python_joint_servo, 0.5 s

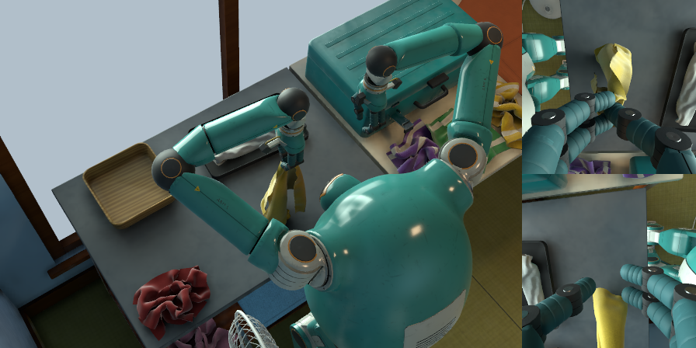R joints 102 73 -58 132 117 -97 -94, 299 -168 1101, 0 0 -100, -100 2 0, 22, tips 0 -21 145, 12 19 147, -12 19 147. L joints 104 52 -56 125 -67 100 99, 300 74 1102, 1 0 -100, 100 -2 1, 0, tips 0 5 146, 12 -3 147, -12 -3 147. Torso joints 476. Base. Camera -393 620 2466, 43 -29 -85, -53 -85 2
right.servo_j([1.788, 1.275, -1.009, 2.307, 2.045, -1.684, -1.632])
right.gripper.move(0.022)
right.move_thumb(0.000, -0.021, 0.145)
right.move_index(0.012, 0.019, 0.147)
right.move_middle(-0.012, 0.019, 0.147)
left.servo_j([1.820, 0.906, -0.977, 2.181, -1.176, 1.745, 1.723])
left.gripper.move(0.000)
left.move_thumb(0.000, 0.005, 0.146)
left.move_index(0.012, -0.003, 0.147)
left.move_middle(-0.012, -0.003, 0.147)
torso.move(0.476)
base.move(0.000, 0.000, 0.000)

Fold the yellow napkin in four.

right.servo_j([1.734, 1.227, -1.048, 2.320, 1.970, -1.647, -1.606])
right.move_thumb(0.000, -0.021, 0.144)
right.move_middle(-0.012, 0.019, 0.146)
left.servo_j([1.673, 1.029, -0.949, 2.187, -1.262, 1.763, 1.340])
left.move_thumb(0.000, -0.022, 0.129)
left.move_index(0.012, 0.018, 0.135)
left.move_middle(-0.012, 0.019, 0.135)
